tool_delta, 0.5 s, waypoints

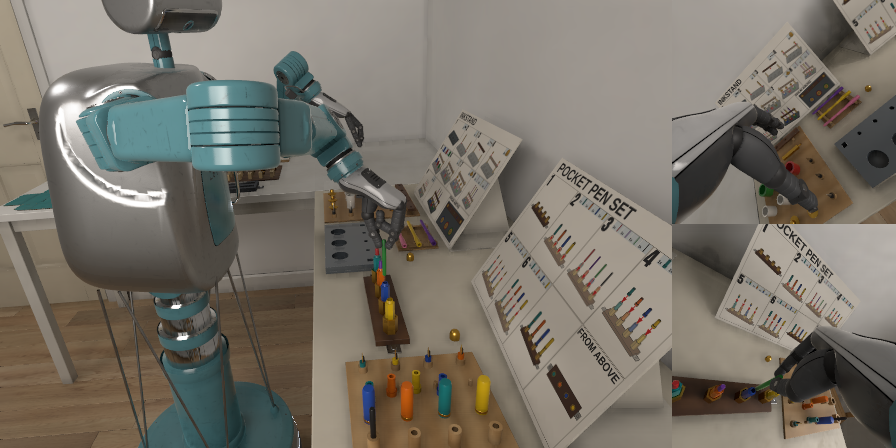R 63 339 686, 0 100 0, 89 0 -47, 0, tips 15 37 124, 17 54 125, 7 45 63. L -14 267 1148, 0 100 0, -100 0 -3, 96, tips 15 12 123, 21 -106 124, 4 -106 125. Base. Camera 492, -3 40 92, 100 7 0

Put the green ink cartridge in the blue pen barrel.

R499501510500500500501t501510497i501490496m500500500 L500500500 B500500500
